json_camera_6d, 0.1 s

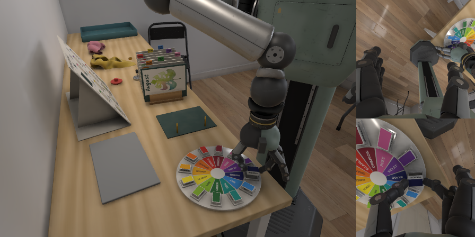R 202 131 636, 4 83 55, 98 7 -17, 26, tips 0 -23 145, 23 78 145, 0 21 146, -23 79 145. L 349 -17 354, 4 83 56, -83 -29 48, 126, tips 0 76 145, 23 -74 147, 0 -74 147, -23 -74 147. Base. Camera 515, -3 -83 -56
{"right": {"position": [0.202, 0.131, 0.636], "rotation": [0.176, -0.552, 0.815, 0.984, 0.066, -0.167], "gripper": 0.026, "thumb": [0.000, -0.023, 0.145], "index": [0.023, 0.078, 0.145], "middle": [0.000, 0.021, 0.146], "ring": [-0.023, 0.079, 0.145]}, "left": {"position": [0.349, -0.017, 0.354], "rotation": [-0.559, 0.481, -0.675, -0.828, -0.289, 0.480], "gripper": 0.126, "thumb": [0.000, 0.076, 0.145], "index": [0.023, -0.074, 0.147], "middle": [0.000, -0.074, 0.147], "ring": [-0.023, -0.074, 0.147]}, "base": [0.000, 0.000, 0.000]}

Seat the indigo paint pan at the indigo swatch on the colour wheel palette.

{"right": {"position": [0.201, 0.135, 0.639], "rotation": [0.172, -0.549, 0.818, 0.984, 0.065, -0.163], "gripper": 0.011, "thumb": [0.000, -0.016, 0.143], "index": [0.023, 0.078, 0.145], "middle": [0.000, 0.011, 0.143], "ring": [-0.023, 0.079, 0.145]}, "left": {"position": [0.349, -0.017, 0.354], "rotation": [-0.559, 0.480, -0.676, -0.828, -0.288, 0.481], "gripper": 0.126, "thumb": [0.000, 0.076, 0.145], "index": [0.023, -0.074, 0.147], "middle": [0.000, -0.074, 0.147], "ring": [-0.023, -0.074, 0.147]}, "base": [0.000, 0.000, 0.000]}
